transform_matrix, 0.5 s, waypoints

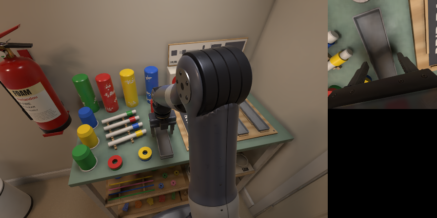R 467 48 43, 0 0 -100, -1 -100 0, 76. Base. Head -12 44. Camera 21 136 637, 70 -15 -70, -21 -98 0
matrix: 1.000 -0.008 0.005 0.467 -0.008 -1.000 0.002 0.048 0.005 -0.002 -1.000 0.043; gripper: 0.076
base: 0.000 0.000 0.000
head: -0.210 0.768

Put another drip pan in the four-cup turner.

matrix: 1.000 -0.008 0.008 0.467 -0.008 -1.000 0.002 0.048 0.008 -0.002 -1.000 0.035
base: 0.000 0.000 0.001
